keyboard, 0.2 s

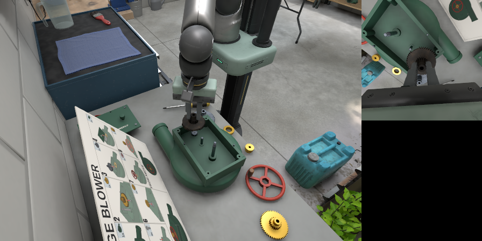R 31 448 430, 0 100 0, -99 0 16, 17. Camera 629, -1 74 67, 100 2 0

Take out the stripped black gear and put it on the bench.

> a34 f8 w32 q1 x17
